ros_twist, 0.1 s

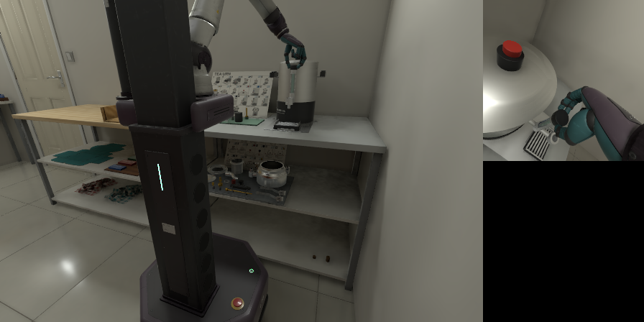R 560 -228 1067, 1 1 -100, 12 -99 -1, 27, tips 14 26 124, 24 68 125, 6 68 125, -10 40 62, -21 39 56. Base. Camera -598 -419 1044, 86 35 -37, 37 -93 -2

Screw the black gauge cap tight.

twist: {linear: {x: 0.000, y: 0.000, z: 0.000}, angular: {x: 0.00, y: -0.01, z: -2.04}}
gripper: {position: 0.012}
thumb: {thumb_x: 0.000, thumb_y: 0.000, thumb_z: 0.000}
index: {index_x: 0.000, index_y: 0.000, index_z: 0.000}
middle: {middle_x: 0.000, middle_y: 0.000, middle_z: 0.000}
ring: {ring_x: 0.000, ring_y: 0.000, ring_z: 0.000}
little: {little_x: 0.000, little_y: 0.000, little_z: 0.000}
cmd_vel: {linear: {x: 0.000, y: 0.000}, angular: {z: 0.00}}
